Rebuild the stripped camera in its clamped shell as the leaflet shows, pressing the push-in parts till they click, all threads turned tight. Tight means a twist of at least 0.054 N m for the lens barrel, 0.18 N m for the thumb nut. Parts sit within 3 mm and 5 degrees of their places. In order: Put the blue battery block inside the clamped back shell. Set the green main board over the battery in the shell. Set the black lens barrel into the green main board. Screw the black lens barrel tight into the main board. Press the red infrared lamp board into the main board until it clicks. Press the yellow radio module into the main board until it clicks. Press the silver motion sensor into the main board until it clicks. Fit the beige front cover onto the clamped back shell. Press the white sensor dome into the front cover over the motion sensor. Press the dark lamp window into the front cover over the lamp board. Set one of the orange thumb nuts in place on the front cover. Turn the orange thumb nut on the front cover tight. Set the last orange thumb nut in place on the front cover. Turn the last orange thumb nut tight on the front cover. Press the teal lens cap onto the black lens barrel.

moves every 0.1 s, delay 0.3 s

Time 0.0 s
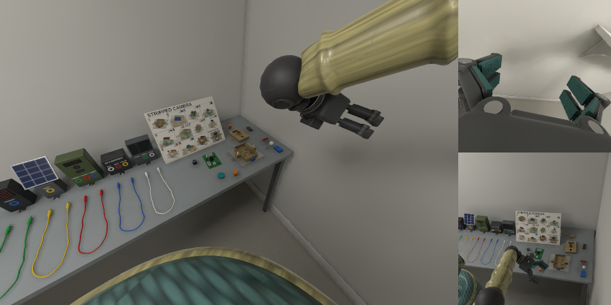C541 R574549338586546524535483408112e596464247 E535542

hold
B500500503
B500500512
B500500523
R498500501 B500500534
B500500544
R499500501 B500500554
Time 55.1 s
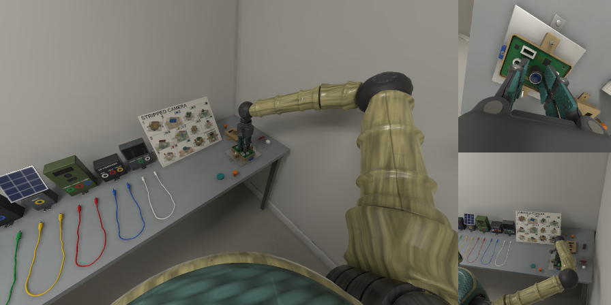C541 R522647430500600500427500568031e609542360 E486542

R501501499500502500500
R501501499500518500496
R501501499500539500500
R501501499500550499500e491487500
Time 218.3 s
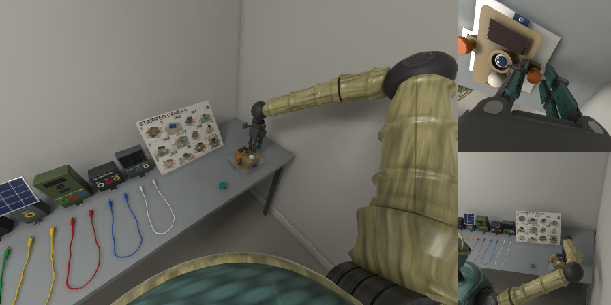C541 R538644424500600500563500578032e615529352 E486542

R500499500500449500500
R499500500500449500500
R499499500500449500500
R500499500500449500500
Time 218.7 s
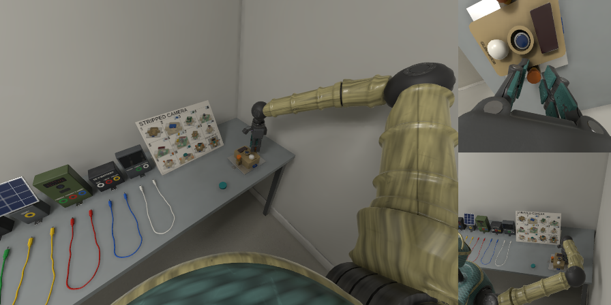C541 R538644424500600500500500600032e619535352 E486542

R500500499500457500500
R499500500500477500500
hold
hold
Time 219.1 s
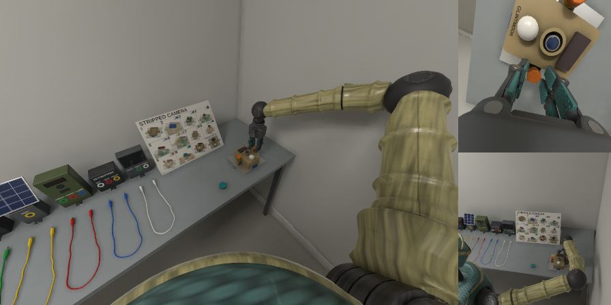C541 R538644424500600500424500565032e622539352 E486542

hold
R500499499500500500484
hold
hold
hold
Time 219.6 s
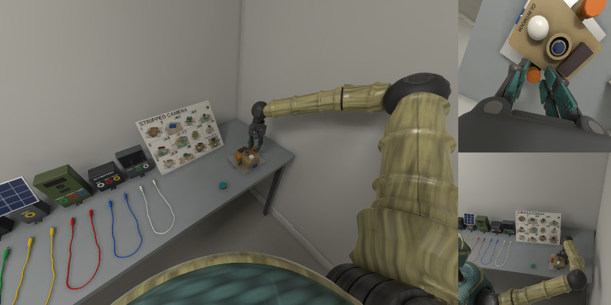C541 R538644425500600500416500555032e622540352 E486542

R498500500500508500500
R498500500500528500491
R498500500500545500500
R498500500500551500500
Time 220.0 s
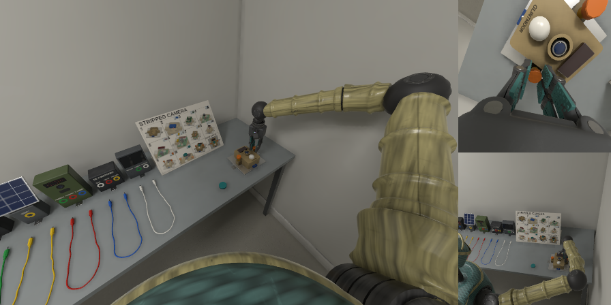C541 R538644424500600500416500555022e622540352 E486542

R498500500500552500500
R498500501500552500500
R498500501500552500500
R498500501500552500500e489485501
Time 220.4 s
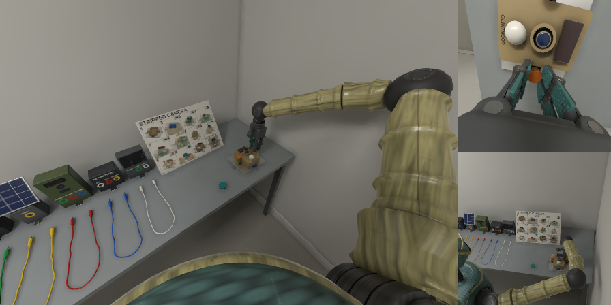C541 R538644424500600500451500587022e621537352 E486542

R498500501500552500500
R498500501500552500500
R498500501500553500500
R498501501501554500500
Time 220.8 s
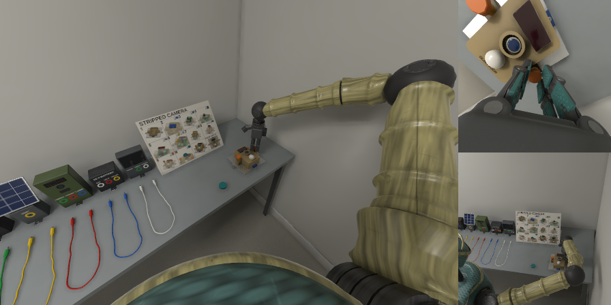C541 R538644424500600500526500597022e617532352 E486542

R498501501501553500500
R498501501500553500500
R498501501500554500500e482481500
R498501501500555500500
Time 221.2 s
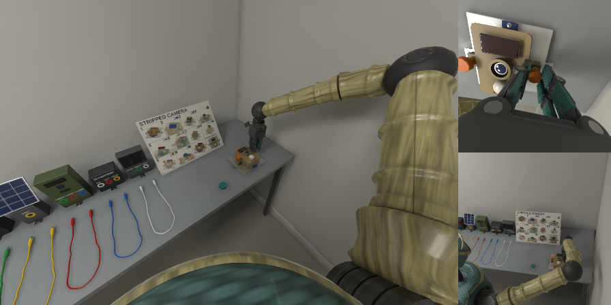C541 R538644424500600500592500540022e613526352 E486542

R498501501500555500500
R498501500500554499500
R498501500500555499500
R498501500500555499500
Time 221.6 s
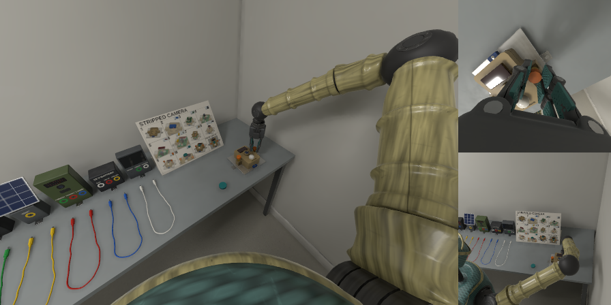C541 R538644424500600500596500471022e606519352 E486542

R499502500500554499500e468479499
R499502500500554500500
R499502500500554500500
R499502500499555499500
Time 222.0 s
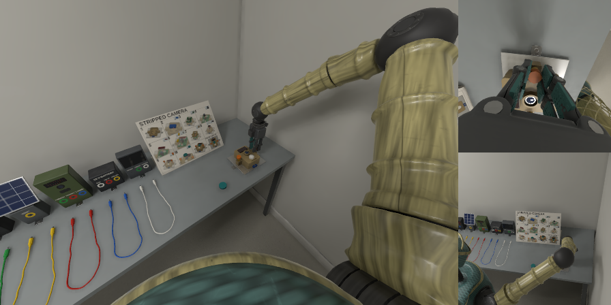C541 R538644424500600500534500406022e596510352 E486542

R499502499499553499500
R499502499500536499500
R499502499500515500500
hold
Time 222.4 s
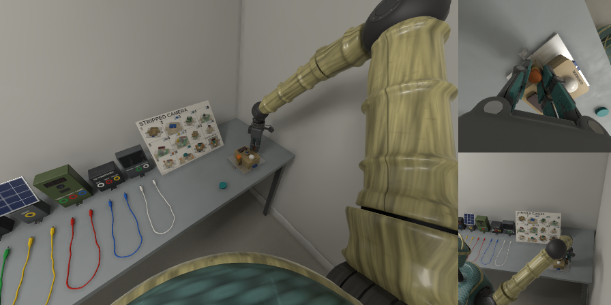C541 R538644425500600500464500407022e582502351 E486542

hold
R499502499500500500510
hold
hold
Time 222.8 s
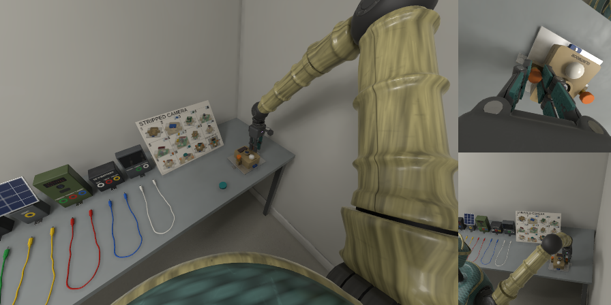C541 R538644425500600500429500430022e576499350 E486542

hold
R499500500500492500500
R499500500500471500500e516507502
R500500500500454500500
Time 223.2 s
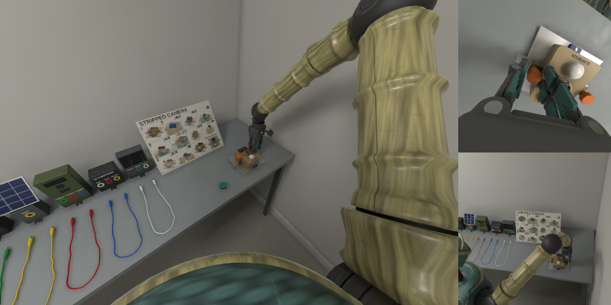C541 R538644424500600500429500430032e576499350 E486542

R500500500500448500500
R500500500500447500500
R500500500500447500500
R500500500500448501500
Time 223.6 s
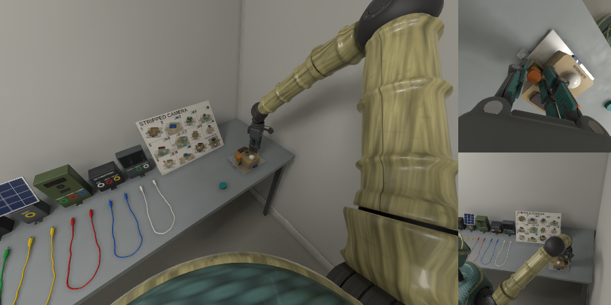C541 R538645424500600500462500408032e583502351 E486542

R500499500500448501500
R500500500501447500500
R499500500501447500500e519517500
R498499500500447500500
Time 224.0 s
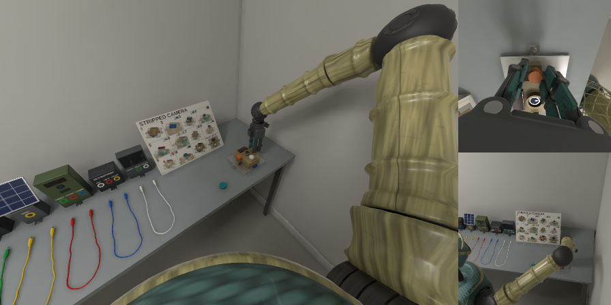C541 R538645424500600500540500409032e597511352 E486542

R499499500500447500500
R500500500500447500500
R500500500500447500500
R500500500500447500500
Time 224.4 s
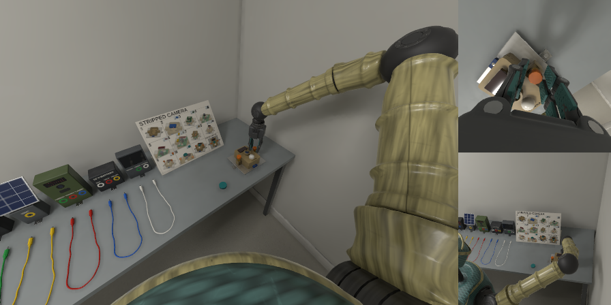C541 R538644424500600500594500466032e606519352 E486542

R499500499500447500500
R499500499500448500500
R500500500500449500500
R500499500500449500500
